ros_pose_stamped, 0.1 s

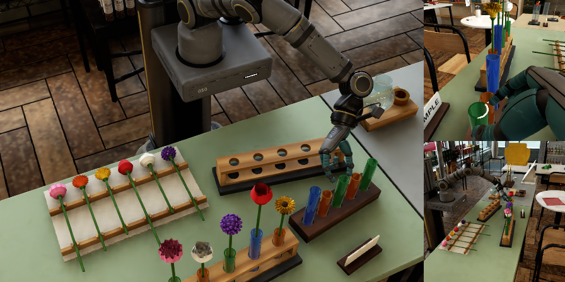R 635 115 130, 69 0 -72, 0 -100 0, 20, tips 13 16 105, 13 62 105, 5 37 62. Base. Camera 1194 -455 1102, -60 26 -75, 40 92 0
pose: {position: {x: 0.6353, y: 0.1151, z: 0.1303}, orientation: {x: -0.928, y: -0.002, z: -0.372, w: 0.002}}
gripper: {position: 0.0205}
thumb: {thumb_x: 0.0127, thumb_y: 0.0161, thumb_z: 0.1048}
index: {index_x: 0.0130, index_y: 0.0619, index_z: 0.1055}
middle: {middle_x: 0.0055, middle_y: 0.0365, middle_z: 0.0621}
base: {forward: 0.0000, left: 0.0000, turn_left: 0.000}

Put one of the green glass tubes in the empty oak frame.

pose: {position: {x: 0.6445, y: 0.1141, z: 0.1208}, orientation: {x: -0.928, y: -0.002, z: -0.374, w: 0.002}}
thumb: {thumb_x: 0.0130, thumb_y: 0.0164, thumb_z: 0.1045}
index: {index_x: 0.0129, index_y: 0.0621, index_z: 0.1055}
middle: {middle_x: 0.0047, middle_y: 0.0365, middle_z: 0.0623}
base: {forward: 0.0001, left: 0.0001, turn_left: 0.000}
